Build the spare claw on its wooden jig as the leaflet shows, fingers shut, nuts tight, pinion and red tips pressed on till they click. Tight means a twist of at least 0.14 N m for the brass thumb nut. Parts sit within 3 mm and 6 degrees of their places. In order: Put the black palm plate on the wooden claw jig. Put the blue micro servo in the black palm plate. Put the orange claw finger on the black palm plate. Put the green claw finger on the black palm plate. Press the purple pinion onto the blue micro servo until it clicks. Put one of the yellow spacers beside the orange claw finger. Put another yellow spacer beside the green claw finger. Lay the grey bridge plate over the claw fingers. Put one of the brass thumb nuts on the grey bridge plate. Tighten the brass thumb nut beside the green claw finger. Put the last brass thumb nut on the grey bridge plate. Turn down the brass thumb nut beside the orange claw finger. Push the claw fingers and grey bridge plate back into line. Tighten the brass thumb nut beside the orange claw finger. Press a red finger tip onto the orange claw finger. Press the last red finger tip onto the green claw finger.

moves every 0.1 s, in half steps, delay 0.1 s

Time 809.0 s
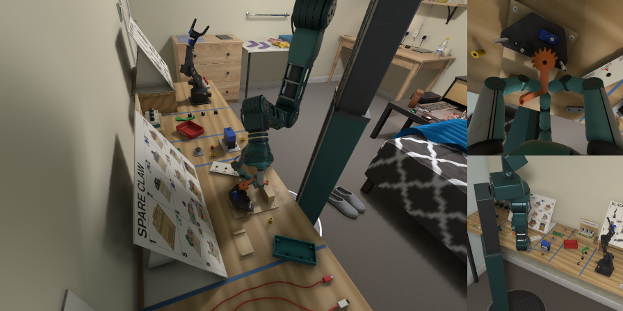C540 R524629370499600499479501598013t500484636i512507636m487507636e557600434

R500510500i496494496m504494496
R500512500i496494496m504494496
R500512500i496494496m504494496
Ri496494496m504494496
R501502502i496494497m503494497
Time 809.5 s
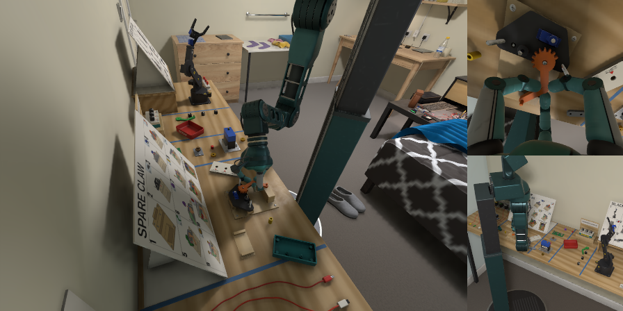C540 R524632369499600499479501598013t500484636i512507636m487507636e558600435

Ri496494497m503494497
Ri497494497m503494497
Rt500505496i497495497m503495497
Rt500502499i499498499m501498499
R500500500t500499500i501500500m499500500
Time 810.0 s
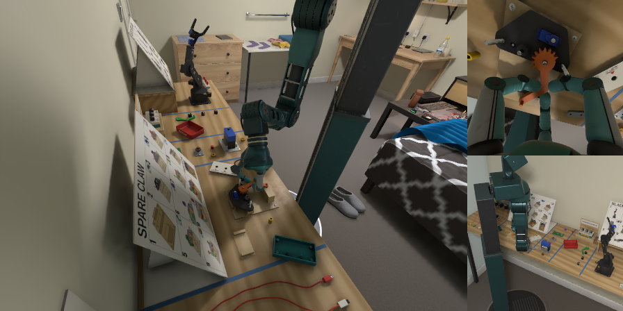C540 R524632369499600498479501598013t500484636i512507636m487507636e558600435

hold
Rt500498500i502501500m498501500
Rt500497500i503502500m497502500
Rt500496500i504502500m496502500
Rt500498500i504502500
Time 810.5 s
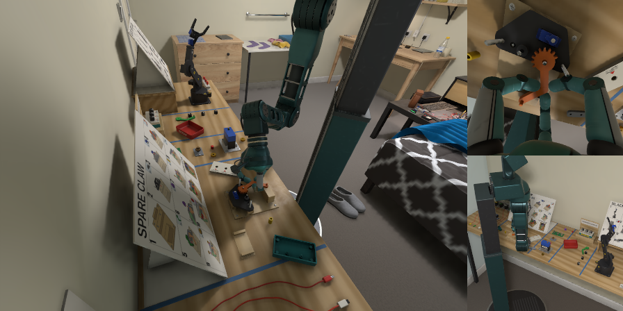C540 R524632369499600499479501598017t500482636i514508636m486508636e558600435

Rt500499500m498501500
hold
Rm499501500
R500498500
R500496500
R500478500
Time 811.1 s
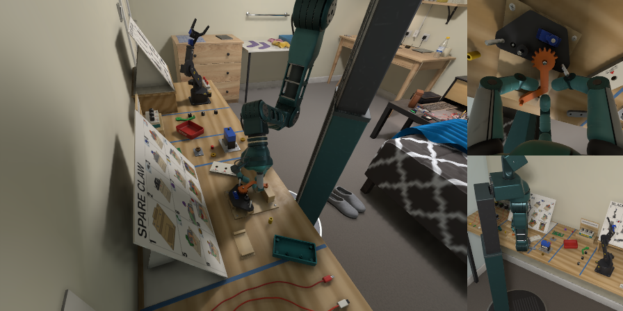C540 R524632369499600499479501598024t500479636i518510636m482510636e558600435

R498454501
R485440511484502509500
R470438527463506521500
R453450552453512532500
R438464572452516539500
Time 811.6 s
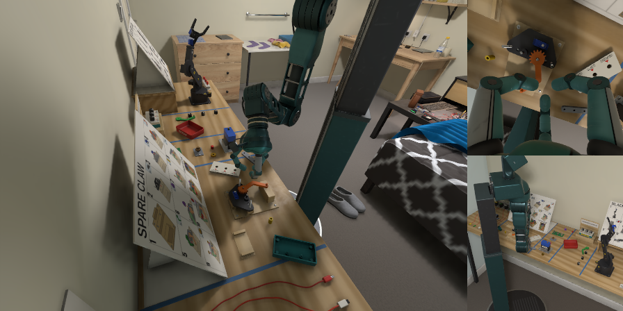C540 R519619373488598481481516597024t500479636i518510636m482510636e560601438

R429478585464520541500
R422486590480524538500
R418492594496526530500
R419494598510528522500
R422496603517530514500
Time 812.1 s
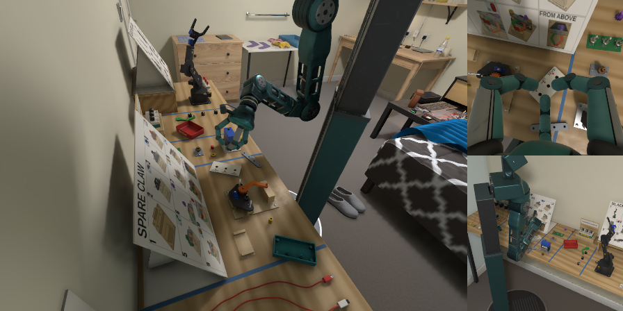C540 R496613399452582470494531595024t500479636i518510636m482510636e581599446

R424496604519530509500
R428496607519530507500
R430500608518530505500
R430504608515530504500
R433504609514530502500
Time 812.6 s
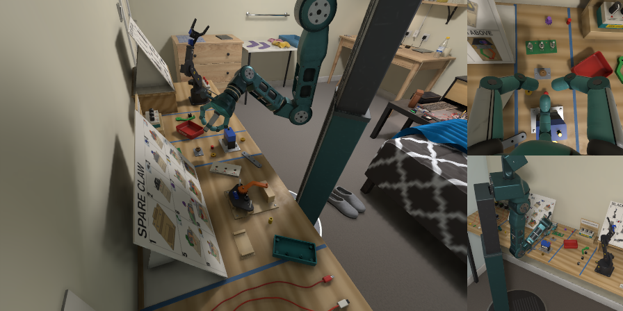C540 R478612425443582494516518597024t500479636i518510636m482510636e573600442

R434506611512528501500
R435508613509528500500
R437508614505528496500
R437508614501528487500
R439514613496528471500
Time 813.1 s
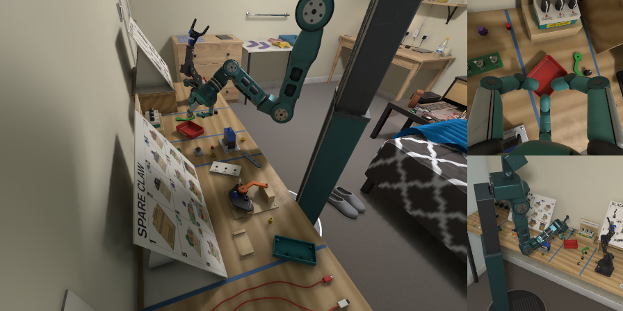C540 R459614459448584515543510590024t500479636i518510636m482510636e551600447

R440522610488530455500
R452538594483528448500
R465552573481524449500
R481556546486516458500
R490546526489510472500
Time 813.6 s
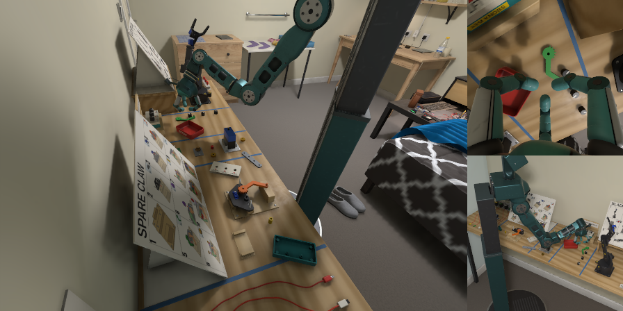C540 R449626481491599510564498577025t500479636i518510636m482510636e522588462

R496530511494506487500
R499514503498502496500
hold
hold
R500518500500500496500
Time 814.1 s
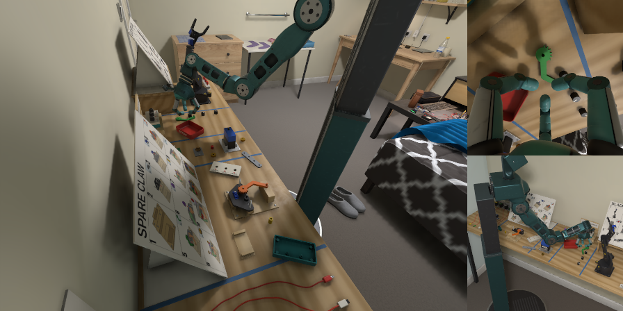C540 R449630483498600507565496576025t500479636i518510636m482510636e520586464

R500538500500500491500
R500546500499500492500
R501544502500500496500
R503534501
R502522499
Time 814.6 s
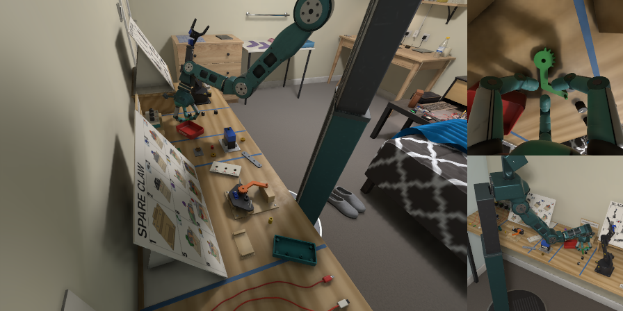C540 R449640483504600507565492575025t500479636i518510636m482510636e518584464

hold
hold
Rt500502501i498499500m502499500
Rt500504501i496498500m504498500
hold
Rt500503501i496498500m504498500
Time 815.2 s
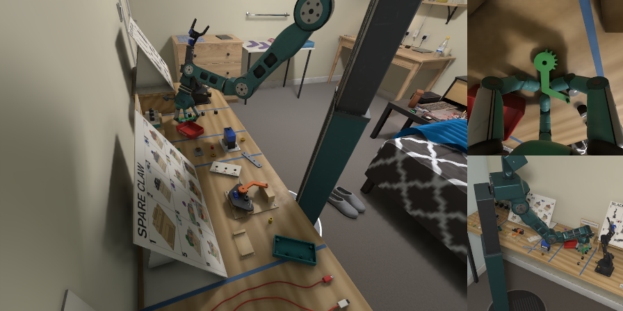C540 R449642483503600507565493575019t500483636i516509636m484509636e518585464

Rt500503501i496498500m504498500
Rt500503501i496498500m504498500
Rt500499500i499500499m501500499
Rt500501498i496498497m503498497
Rt500503497i493496495m506496495
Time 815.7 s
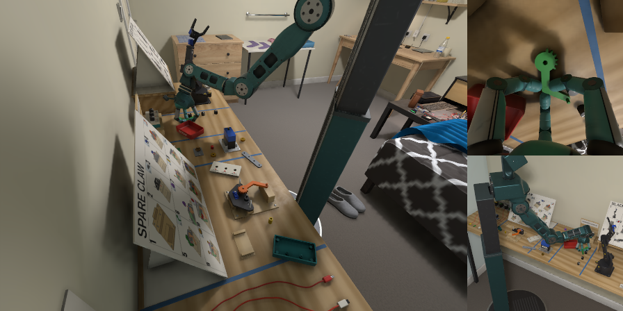C540 R449641483503600507565493575014t500485637i514508637m487508637e518585464

Rt500504497i492495494m508496494
R500502500
Rm507496495
hold
hold
R500496500
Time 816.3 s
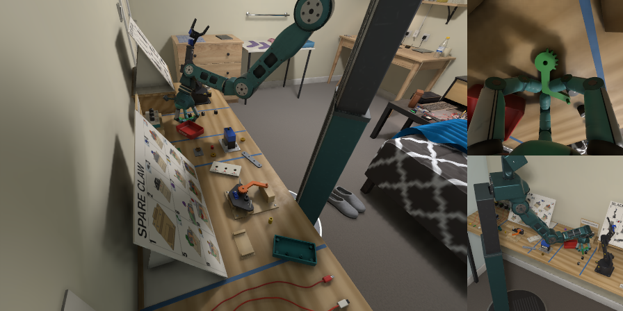C540 R449642483503600507565493575014t500485635i514508636m487508636e518585464

R500490500
R498482501
R499474498499498503500
R501456493504482514500
R504442485508466527500
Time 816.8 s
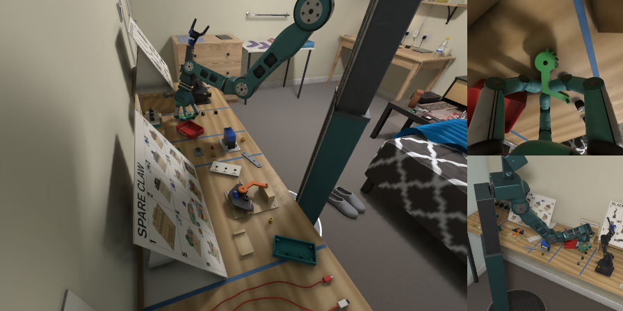C540 R449637482501600507564494577014t500485635i514508636m487508636e518585464

R507438477514452535500
R511442471520442539500t500504498
R512450464526438539500
R513458461530436537500
R516466458533436533500
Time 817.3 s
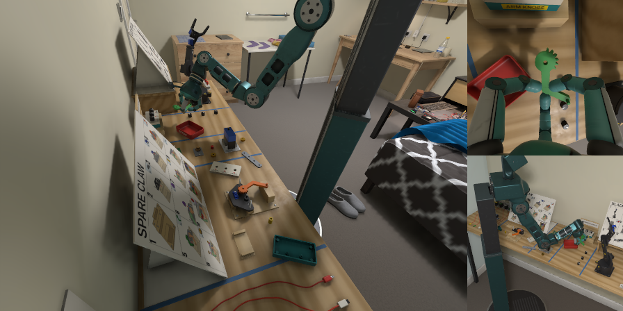C540 R450621475462591516521492597014t500485635i514508636m487508636e530592458

R517474455536438532500m508496495
R518482452541440528500
R520490452545442526500
R521494449547442522500
R524498445550444519500
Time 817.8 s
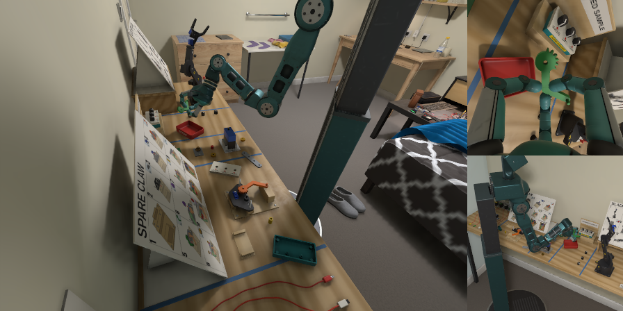C540 R455615461428568514469451581014t500485635i514508636m487508636e546599448

R526496442553444515500
R528496441556446512500
R529494438557446509500
R531492438558446507500
R533492437557448505500
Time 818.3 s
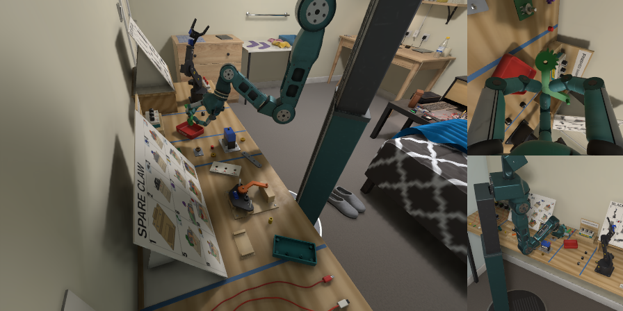C540 R463613444416554505448417522014t500485635i514508636m487508636e559601442

R533492437557448505500
R534490434559448504500
R536490433559448504500
R540490434559448504500
R541490435557446505500
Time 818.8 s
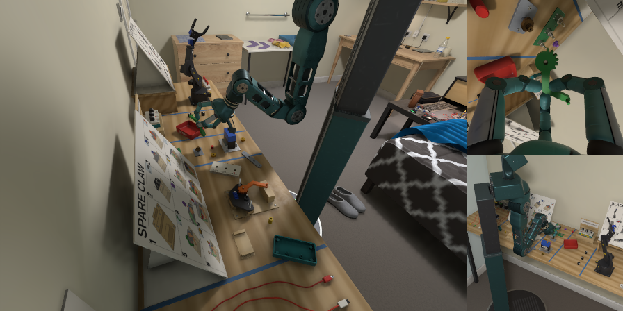C540 R471611428415551493456421458014t500485635i514508636m487508636e566601443

R543492435557446505500
R543494435555446506500
R545496434555444506500
R545496434553442507500
R546498433552442507500
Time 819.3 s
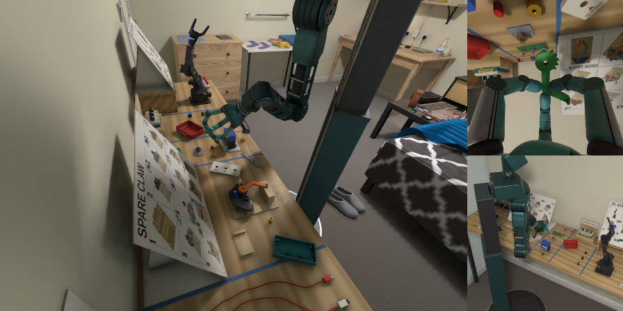C540 R484609409420555478495456410014t500485635i514508636m487508636e570601448

R546500433550440508500
R547502435548438509500
R547504435547438512500
R548506437545438512500
R548506437544436511500
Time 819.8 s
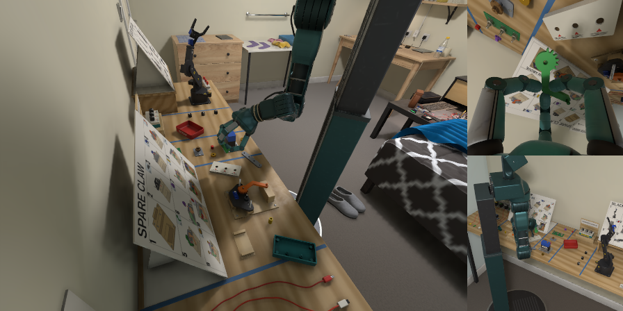C540 R497610391432563463549502413014t500485635i514508636m487508636e568600453

R546506437545436508500
R545506440545436508500
R544506443545436506500
R542506443546436504500
R540506447547436501500
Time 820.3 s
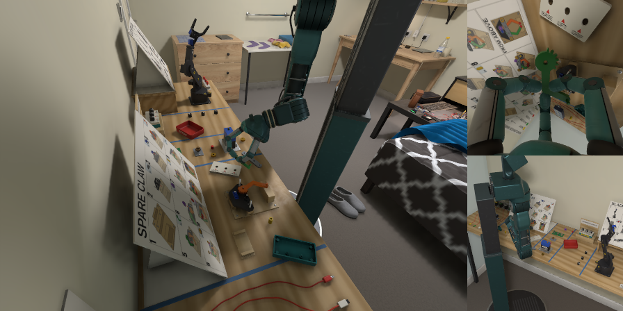C540 R510612374451576458586535464014t500485635i514508636m487508636e566600453

R539508450546436499500
R536508453544438495500
R533508457545440493500
R532514459544440491500
R531522462544438487500
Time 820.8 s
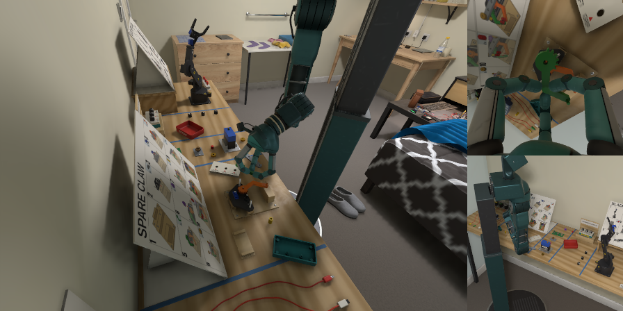C540 R522615360478594476587531539014t500485635i514508636m487508636e562601436

R530530464546438481500t500503499i491495494m508497495
R525534469544442480500m508497495
R516522482527462486500m508497495
R506508495t500503498m508497494
Rm508497495
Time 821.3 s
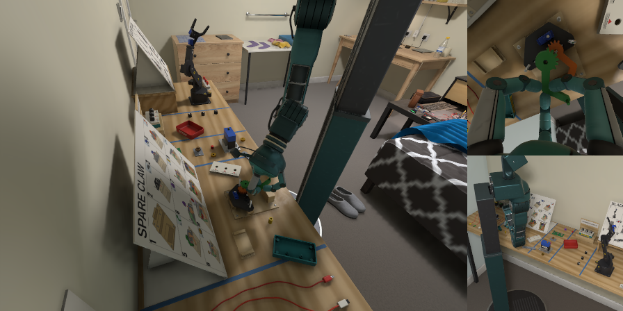C540 R527622355495600500565503576014t500485636i514508636m487508636e558599423

Rm508497495
Rm508497495
Rm508497495
R502506495505494498500m508497495
R507520490514482492500m508497495
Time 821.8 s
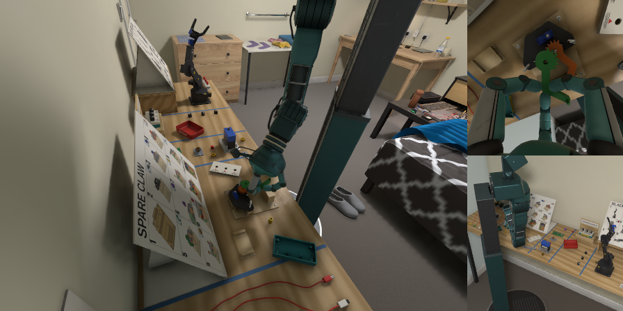C540 R528622355495600499565503576014t500485636i514508636m487508636e558599423

R508522490516480491500m508497495
R506512495510488493500m508497495
R504504498503494497500m508497495
Rm508497495
R501500502500500500500m508497495
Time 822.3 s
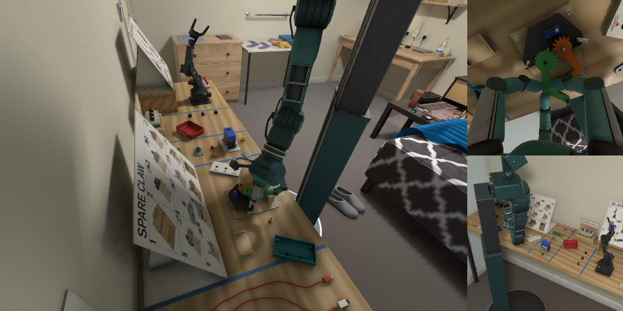C540 R529626353501600508556493583014t500485636i514508636m487508636e556597419

Rm508497495
Rm508497495
R499502498499500503500m508497495
R500502500495498504500m508497495
R501502502495496504500m508497495
R500502500m508497495
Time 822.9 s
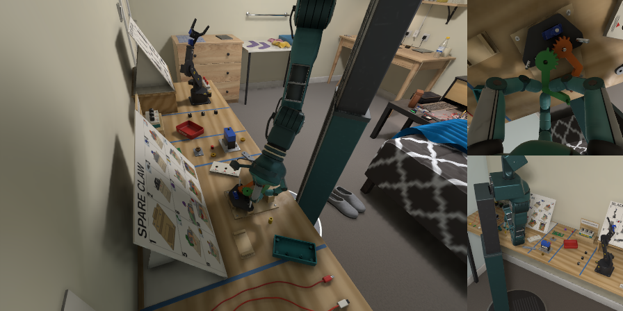C540 R529626353499600506555495583014t500485636i514508636m487508636e557598421

R500506500m508498495
R500510500m508498495
R500512500m508498495
R500512500m508498495
R500510500m508498495
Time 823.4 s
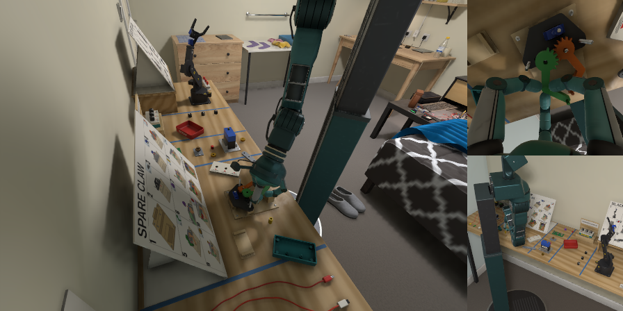C540 R529628353498600506554496584014t500485636i514508636m487508636e557598422

R500510500m508498495
R500512500m508498495
R500512500m508498494
R500510500i491495493m508498495
R500510500m508498495
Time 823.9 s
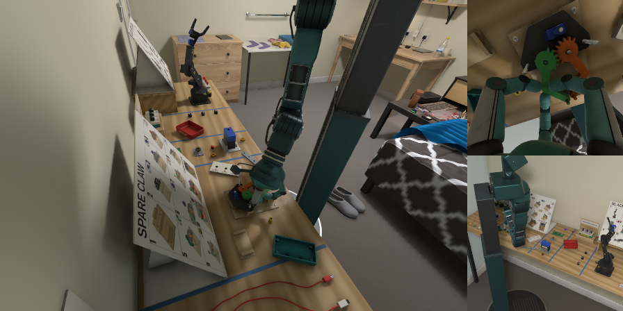C540 R529631353498600506554496584014t500485636i514508637m487508636e558599423

Rm508498495
Rm508498495
Rm508498495
Rm508498495
Rt500502499i494497496m505499497
Rt500501500i499499500m501500500
R500500500t500499500i501500500m499500500
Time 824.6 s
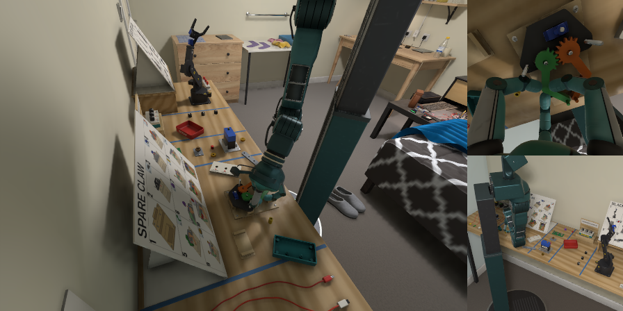C540 R529632353498600506555496584014t500485636i514508636m487508636e558599423

Rt500498500i502501500m498501500
Rt500497500i502501500m498501500
Rt500497500i503502500m497502500
Rt500496500m497502500
hold
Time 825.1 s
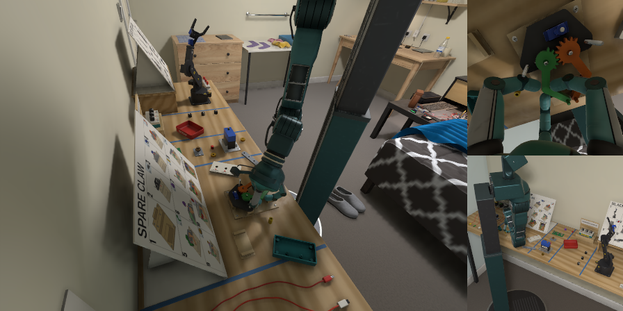C540 R529632353498600506554496584018t500483636i516509636m485509636e558599423

hold
hold
R500498500
hold
R500488500
R500466500
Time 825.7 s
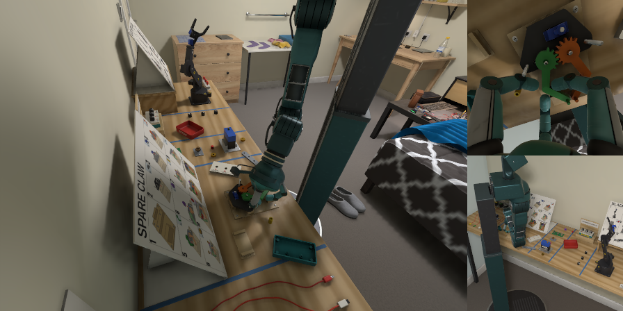C540 R529632353498600506554496584024t500480636i518510637m483510636e558599423

R495450504493502503500
R488448517472508511500
R479456531454514519500
R469466543445518523500
R459476549445522525500
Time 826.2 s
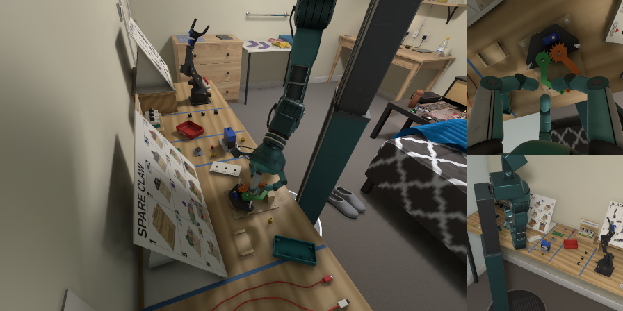C540 R526621356490599487559516579024t500480636i518510637m483510636e560600431

R452488550449524523500
R443498554455524522500
R427500566462530522500
R413500574471534518500
R405500576484536509500
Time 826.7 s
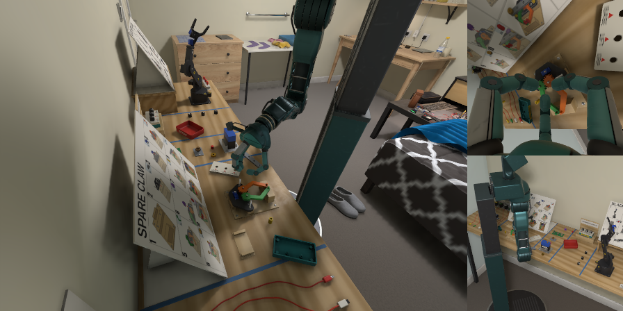C540 R511617370464580453566558548024t500480636i518510637m483510636e574598461

R399500577493538503500
R395500574496538500500
R395500574497538497500
R394498576497538497500
R394498576497538497500
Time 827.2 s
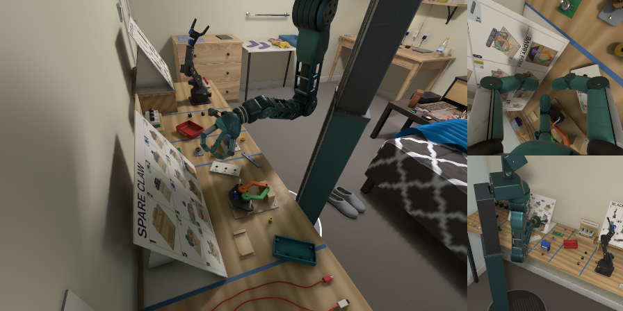C540 R484616390447575460575563519024t500480636i518510637m483510636e580599454

R392500573494538496500
R389500570492538493500
R387500566493540485500
R388502557497540475500
R390504543502540462500
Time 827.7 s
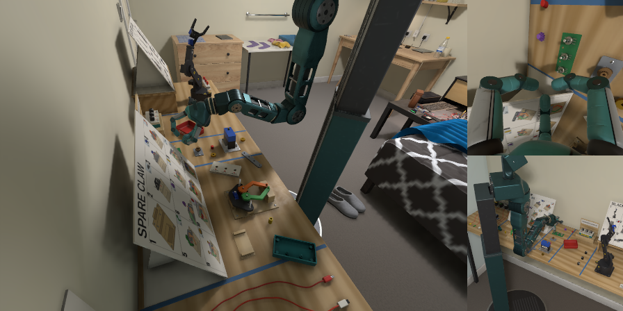C540 R455616409441577475581558488024t500480636i518510637m483510636e563601442

R401512525506538449500
R419526506509534441500
R437536496511530442500
R456540489511524451500
R470540487509516461500
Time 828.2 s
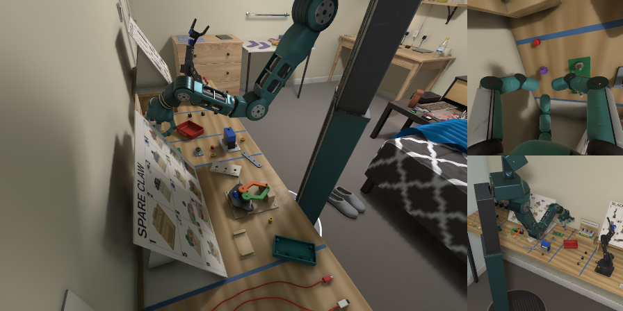C540 R432622415477597494590519461024t500480636i518510636m483510636e522589430

R482534490506510473500
R491526495504506485500
R497516497
R499506498501502497500
hold
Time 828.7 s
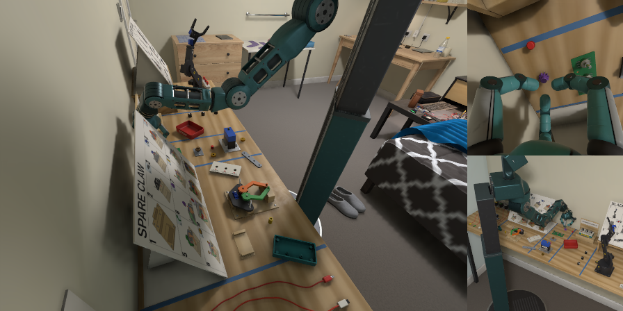C540 R428631413500600500588500453024t500480636i518510636m483510636e506576424

hold
hold
R498508496498496501500t500501500i499499499
R498516495498494501500t500503499i496498498m503498499
R498522495t500502500i498499500m501499500
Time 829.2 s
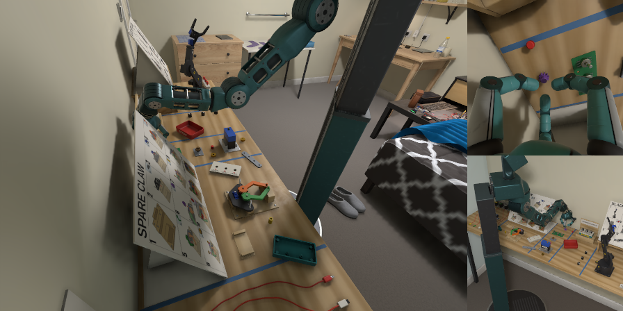C540 R427632413500600500589500454023t500480636i517510636m483510636e506576424

R497524497500498500500i498499499m502499499
R497526499t500500501i501500501m500500501
R500524500
R500518500
R500510500
